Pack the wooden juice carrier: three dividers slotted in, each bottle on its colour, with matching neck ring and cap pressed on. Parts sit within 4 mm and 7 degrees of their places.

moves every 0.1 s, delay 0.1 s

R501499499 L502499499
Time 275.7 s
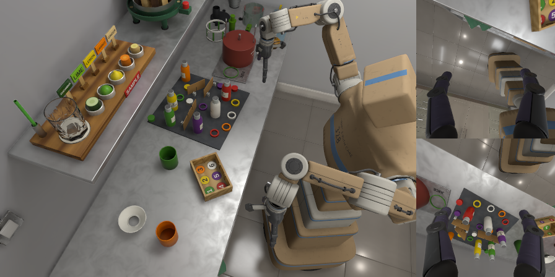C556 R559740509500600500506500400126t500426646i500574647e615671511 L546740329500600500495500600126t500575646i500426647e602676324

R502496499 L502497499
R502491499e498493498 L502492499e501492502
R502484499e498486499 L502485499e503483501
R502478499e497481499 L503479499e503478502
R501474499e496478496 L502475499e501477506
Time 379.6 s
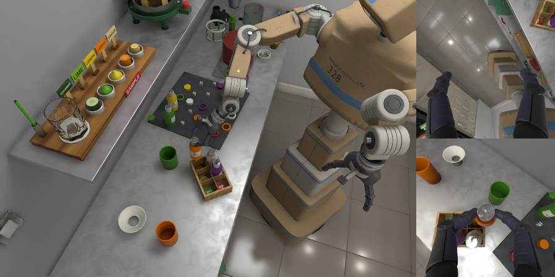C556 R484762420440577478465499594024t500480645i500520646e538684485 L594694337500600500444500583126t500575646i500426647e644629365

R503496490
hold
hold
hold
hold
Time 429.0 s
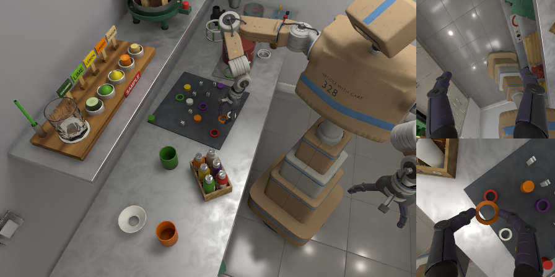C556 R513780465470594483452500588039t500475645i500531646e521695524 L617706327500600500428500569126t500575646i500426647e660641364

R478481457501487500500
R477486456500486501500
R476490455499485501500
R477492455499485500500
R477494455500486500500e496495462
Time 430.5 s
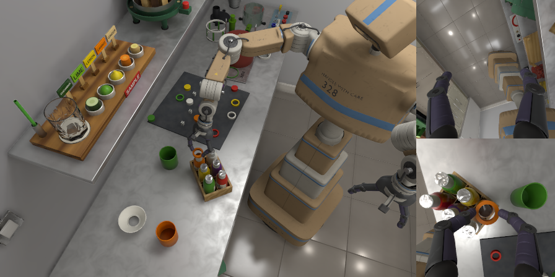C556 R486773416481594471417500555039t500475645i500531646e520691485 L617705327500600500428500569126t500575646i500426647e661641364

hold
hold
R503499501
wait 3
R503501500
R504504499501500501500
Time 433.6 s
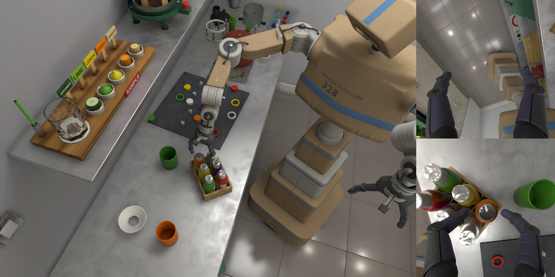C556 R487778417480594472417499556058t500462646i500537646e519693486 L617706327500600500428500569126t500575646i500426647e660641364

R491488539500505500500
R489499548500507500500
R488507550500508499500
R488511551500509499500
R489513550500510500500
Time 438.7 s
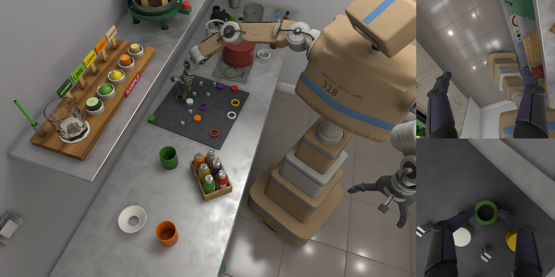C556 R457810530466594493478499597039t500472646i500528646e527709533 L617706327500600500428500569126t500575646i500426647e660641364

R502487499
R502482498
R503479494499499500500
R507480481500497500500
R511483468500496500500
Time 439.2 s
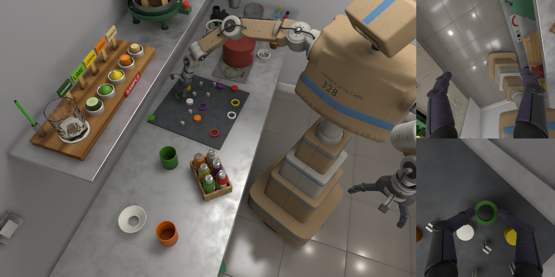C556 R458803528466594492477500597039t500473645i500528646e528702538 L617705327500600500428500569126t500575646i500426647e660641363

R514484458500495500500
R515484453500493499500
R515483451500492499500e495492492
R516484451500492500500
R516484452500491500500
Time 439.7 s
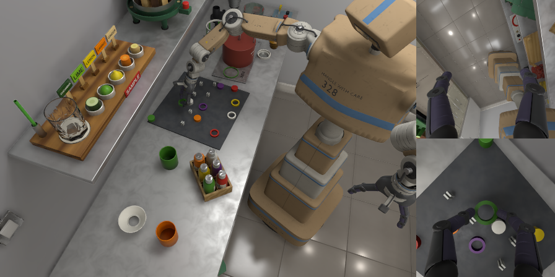C556 R464796507467594489466499594039t500473645i500528646e527698538 L617706327500600500428500569126t500575646i500426647e660641363

R516483451500490500500
R515483451500490499500
R515483451500489499500
R515484451499489500500
R515484452499489500500
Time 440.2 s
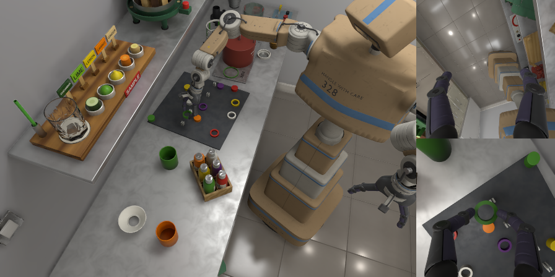C556 R472787477471594483448499585039t500473645i500528646e523697528 L617706327500600500428500569126t500575646i500426647e660641364

R516483450500488500500
R516484452500488500500
R516484451500488500500e492492466
R516484450500488499500
R515484450500489500500
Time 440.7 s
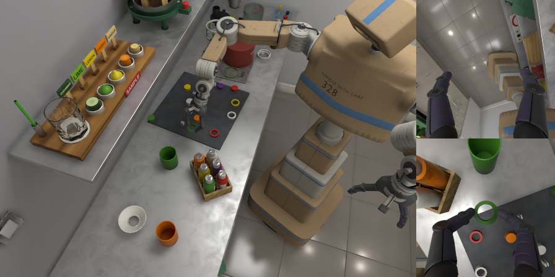C556 R480780453474594477432500573039t500473645i500528646e519694515 L617706327500600500428500569126t500575646i500426647e660641364

R515485451500489500500
R515485452500489500500
R516485450500489500500
R516486450500490500500
R516487451499491500500
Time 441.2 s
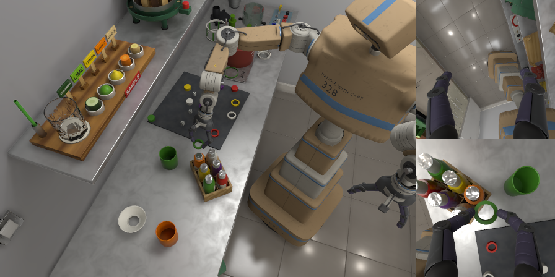C556 R487773425480594472418500557039t500473645i500528646e518691494 L617705327500600500428500569126t500575646i500426647e660641364

R516488450499491501500
R516491452500492501500
R516495453500493500500e525495447
R515498456499495500500e527495450
R510503469499497501500e523503462 Le496502500
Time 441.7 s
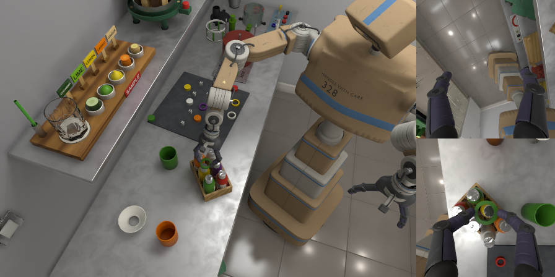C556 R496768395486594470409500542039t500473645i500528646e529687463 L617705327500600500428500569126t500575646i500426647e661640363

R507510484500498501500
R503510495
R501505500
R501503503
hold
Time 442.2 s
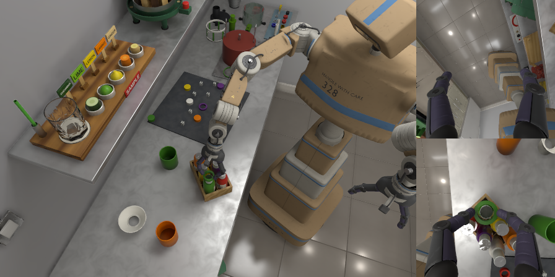C556 R498772388486594469408499540039t500473645i500528646e533690457 L617705327500600500428500569126t500575646i500426647e661640364

hold
hold
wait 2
R502499504
hold
hold
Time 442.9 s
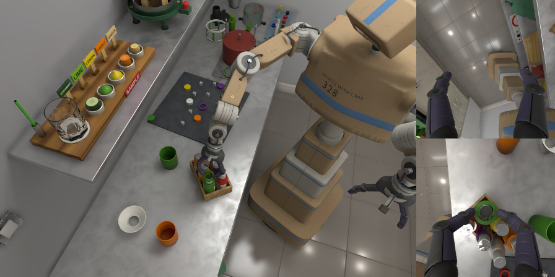C556 R497773389486594469408499540039t500473645i500528646e532691458 L617706327500600500428500569126t500575646i500426647e661640364

R502501503
R503505504
R503508504500500501500
R502509503
R501513502
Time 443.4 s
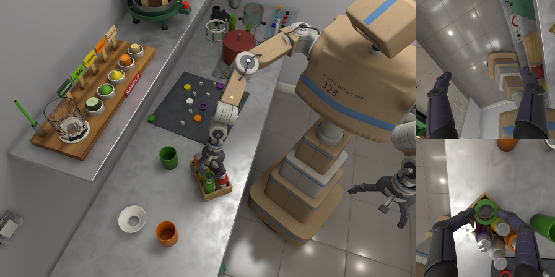C556 R498775389485594469408499540039t500473645i500528646e532692459 L617705327500600500428500569126t500575646i500426647e661640364

R501515501
R502513501
R502509502
R502504502
hold
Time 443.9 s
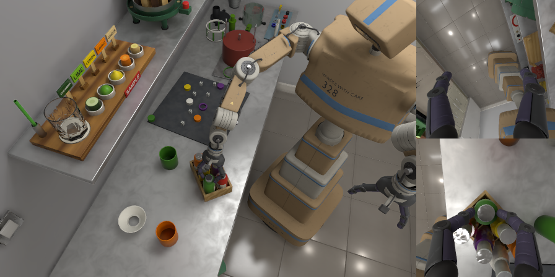C556 R498783389485594469408499540039t500473645i500528646e533697457 L617706326500600500428500569126t500575646i500426647e661640364

hold
Rt500519494i500471490
Rt500507499i500490498
Rt500499500i500501500
Rt500497500i500503500
Rt500496500i500503500
hold
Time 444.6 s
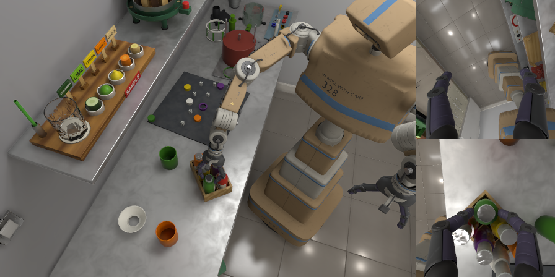C556 R498783389485594469408499540046t500469646i500532646e533697457 L617706327500600500428500569126t500575646i500426647e661640364

hold
Rt500498500i500501500
R502497502t500496500i500504500
R501493502
R501488502
R502480502
R502474502
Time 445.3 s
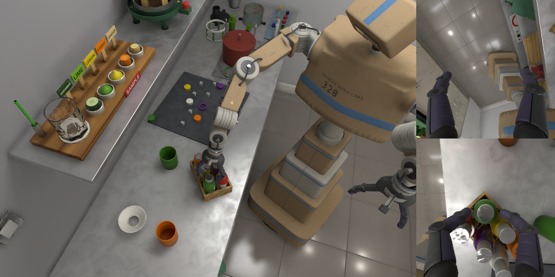C556 R498780389485594469408499540055t500464646i500536646e532694458 L617706327500600500428500569126t500575646i500426647e661640364

R502478502
R502484502
hold
R502496502
hold
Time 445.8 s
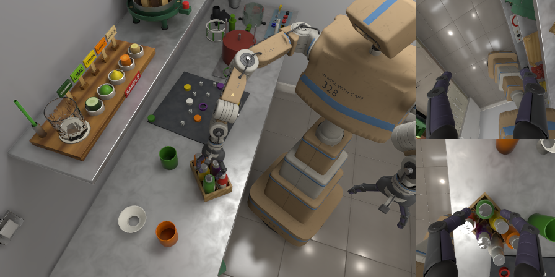C556 R498772389485594469408499540055t500464646i500536646e531690459 L617705327500600500428500569126t500575646i500426647e661640364

hold
L502499502
R502494501e504496495 L502494502e495498501
R502485501e504486494 L502486502e495490500
R501478502e504478495 L502480502e495483500
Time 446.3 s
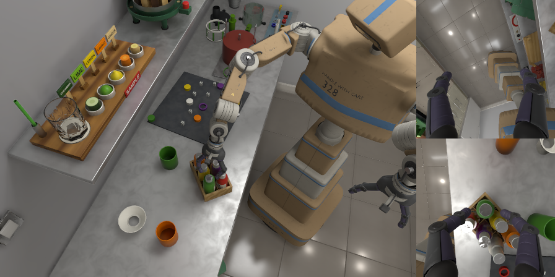C556 R498769389485594469408498540055t500464646i500536646e531686459 L617703327500600500428500569126t500575646i500426647e661638364

R502477503e504476495 L502478502e494482501
R502479502e504478495 L502479502e494483500
R501485502e504485495 L501487501e495489499
Re503494496 L501495501
R502498501
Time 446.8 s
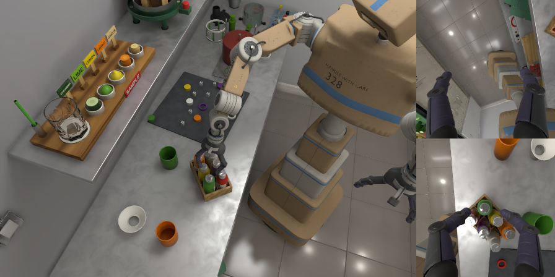C556 R498760389485594469408498540055t500464646i500536646e532676459 L617694327500600500428500569126t500575646i500426647e660629364

hold
hold
hold
R502500508
R503502515500502500500
R503505528500504500500
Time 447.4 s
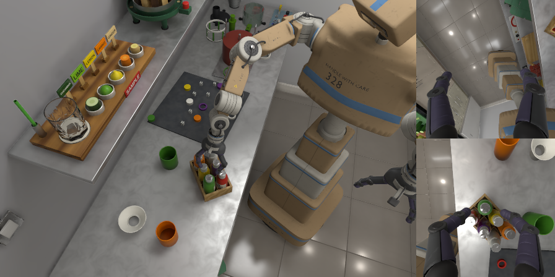C556 R498761391485594469409498540055t500464646i500536646e530675462 L617694326500600500428500569126t500575646i500426647e660629364

R504509540500506500500
R505512547500508499500
R506514549500510499500
R506516549500511500500
R506516549500512500500
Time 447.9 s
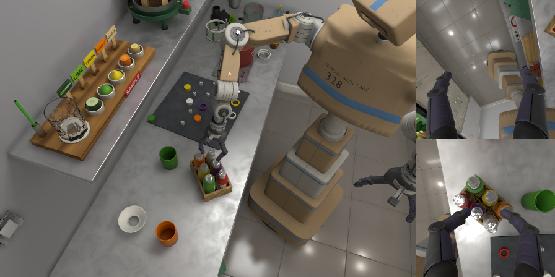C556 R500768413481594471416499554055t500464646i500536646e520675483 L617694327500600500428500569126t500575646i500426647e660629364

R506516549500512499500
R506517549500512499500
R506518549501512499500
R506519548501512500500e498515533
R506520547500511500500
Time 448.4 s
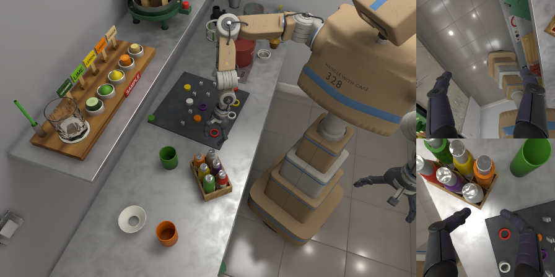C556 R502777437476594476428500570055t500464646i500536646e518679500 L617694327500600500428500569126t500575646i500426647e660629364

R505522545500510500500
R505525543500509500500e505518531
R505529541500508500500e507521529
R504531534500505500500e506517518
R504532526500503500500
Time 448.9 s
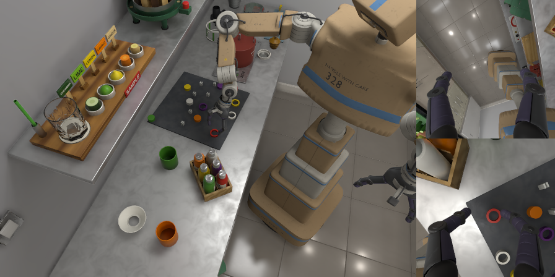C556 R504793464472594481443500582055t500464646i500536646e521690520 L617694327500600500428500569126t500575646i500426647e660630364

R503525515
R502516506
R502507502
R502501501500501500500
hold
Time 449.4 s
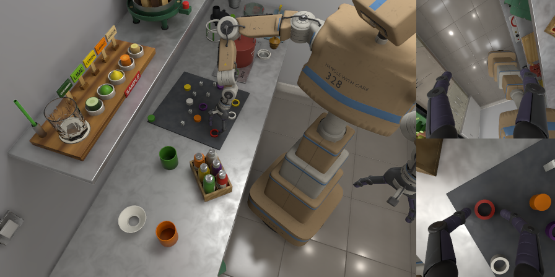C556 R505803470472594481445500583055t500464646i500536646e521694520 L617694327500600500428500569126t500575646i500426647e660630364

hold
R501498500
hold
R501498499
R500498498
R500498498
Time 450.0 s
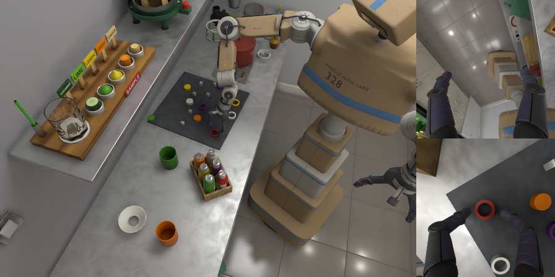C556 R505803469472594482445500584055t500464646i500536646e521694520 L617694327500600500428500569126t500575646i500426647e660630364

hold
hold
R502505500
R502513500
R502515500
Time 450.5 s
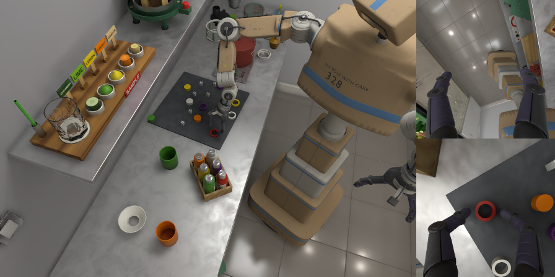C556 R505805469472594482445500584055t500464646i500536646e521695519 L617694327500600500428500569126t500575646i500426647e660629364

R501511500499500501500
R502506500
R502501500
R501499500
hold
Rt500505500i500495500
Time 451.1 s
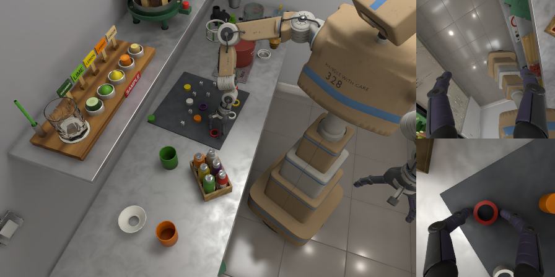C556 R505810469471594481445500584055t500464646i500536646e522699517 L617694327500600500428500569126t500575646i500426647e660629364

hold
Rt500505500
Rt500505500i500495500
Rt500505500i500495500
Rt500505500i500495500
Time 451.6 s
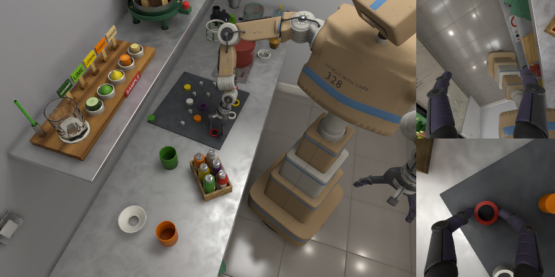C556 R505810469471594481445500584044t500472646i500532647e522699517 L617694327500600500428500569126t500575646i500426647e660630364

Rt500503499i500494499
Rt500512496i500479494
Rt500521493i500466488
Rt500524491i500464486
R501495500t500526490i500464485
R502490500i500464486
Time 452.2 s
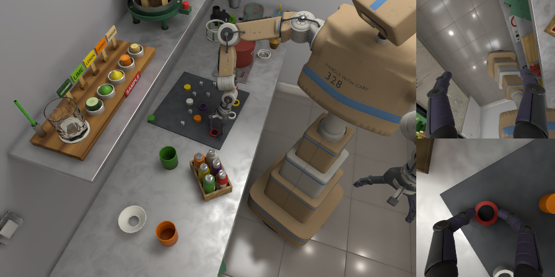C556 R505810469471594481445500584039t500473645i500529646e522698517 L617694327500600500428500569126t500575646i500426647e660630364

R502481500
R501470500
R501460495501499500500
R503453488500498500500
R503453479500497500500
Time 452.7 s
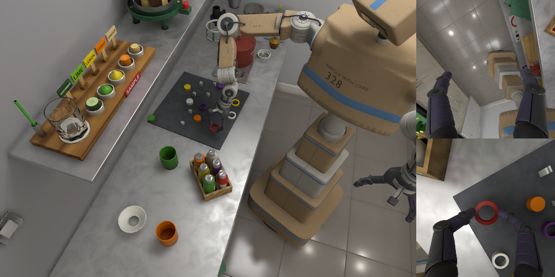C556 R505796467471594481444500583039t500474645i500529646e521692522 L617694327500600500428500569126t500575646i500426647e660629364

R504457469501495500500e492481481
R505465460501492500500e491482467
R505473455501490500500
R505479451501489500500
R507485450500487500500
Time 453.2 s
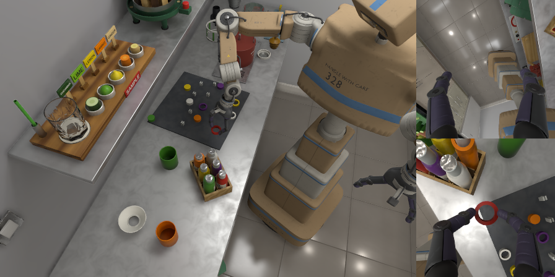C556 R507777447474594477434500575039t500474645i500529646e518683512 L617694327500600500428500569126t500575646i500426647e660630364

R507489448500486500500
R506492447500486500500
R506493447500485500500 L503500501
R507493447499486500500
R507494448499487500500
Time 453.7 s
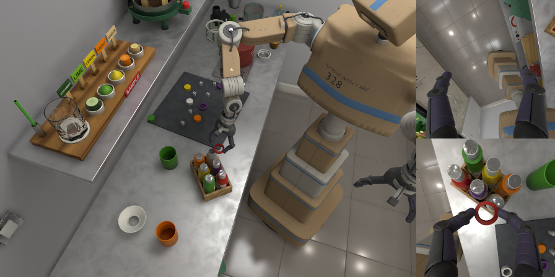C556 R509772418481594472416500554039t500474645i500529646e519681489 L617694327500600500428500569126t500575646i500426647e660629364

R506494451500489500500
R505495456500492501500
R505497468499495501500
R504500482499497500500
R501503494
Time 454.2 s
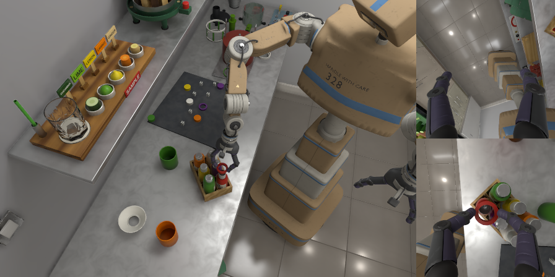C556 R512771395486594469409500540039t500474645i500529646e526681467 L617694326500600500428500569126t500575646i500426647e660629364

R500503501
hold
hold
R501499501
hold
R502501501
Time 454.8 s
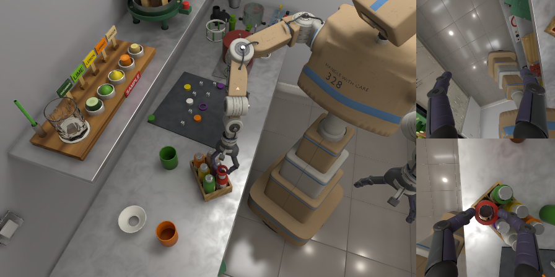C556 R512773394486594469408500540039t500474645i500529646e527683466 L617694327500600500428500569126t500575646i500426647e660629364

R502504500
R501507500499500501500
R501509501
R501511502
R501513500500500500500
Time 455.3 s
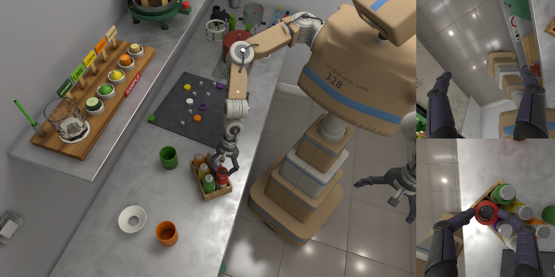C556 R512777394486594468408500540039t500474645i500529646e528686465 L617694327500600500428500569126t500575646i500426647e660629364

R502514500
R501511501
R501507501
hold
hold
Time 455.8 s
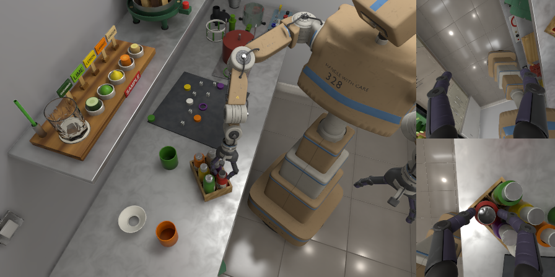C556 R512783394486594468408500540039t500474645i500529646e529689464 L617694327500600500428500569126t500575646i500426647e660629364

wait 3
R501498502
hold
R501499502
hold
hold
Rt500519494i500472491
Rt500507498i500490498
Rt500499500i500501500
Rt500497500i500503500
Rt500496500i500504500
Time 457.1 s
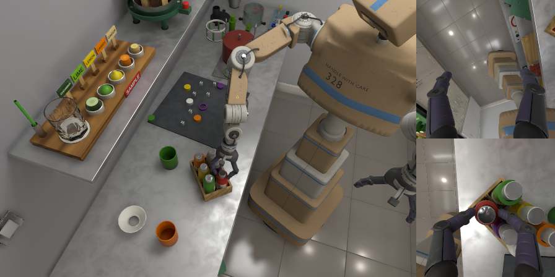C556 R512783394486594468408500540042t500473645i500531646e529689464 L617694327500600500428500569126t500575646i500426647e660629364

hold
Rt500496500
R502498501i500501500
R502497501t500495500i500503500
R501491501
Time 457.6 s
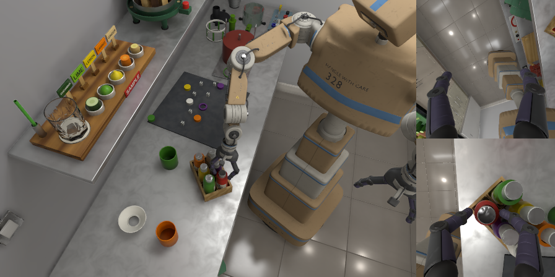C556 R512783394486594468408500540051t500467645i500534646e529689464 L617694327500600500428500569126t500575646i500426647e660629364

R501484503i500501500
R502477510500503500500
R504476519500507500500
R507483532500511500500
R508492543500515500500
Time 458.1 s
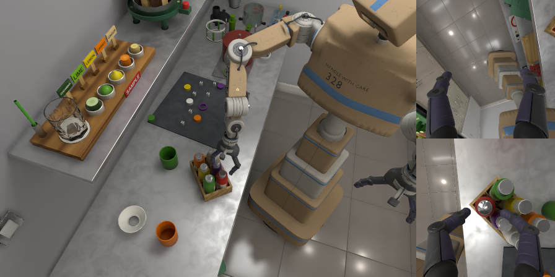C556 R513775398484594469410500545056t500464645i500536646e526684469 L617694326500600500428500569126t500575646i500426647e660629364

R509500550500517499500
R509506552501518499500
R509511551501518500500
R509514550501518500500e495507523
R510516551500518500500e496506523
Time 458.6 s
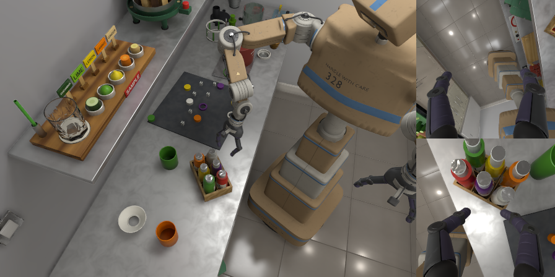C556 R517777426475594476431500572056t500464645i500536646e519685490 L617694327500600500428500569126t500575646i500426647e660630364

R510516550500518500500e498508521
R510517550501518499500e500513521
R509517548501517499500e500513522
R509518548500517500500
R509518548500517500500
